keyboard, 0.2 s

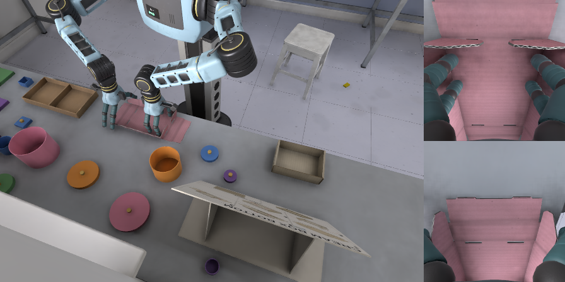R -380 771 677, 0 100 0, 34 0 94, 112, tips 19 -87 118, 19 88 118, -19 88 118, -19 -89 117. L -210 760 614, 0 100 0, -34 0 -94, 83, tips 19 50 131, 19 -49 131, -19 -50 131, -19 49 131. Base. Camera 781, -1 82 57, 100 1 0

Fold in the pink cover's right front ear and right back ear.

R> d1 r3 thumb 0 4 3 index 0 -3 2 middle 0 4 -3 ring 0 -5 -3 L> f8
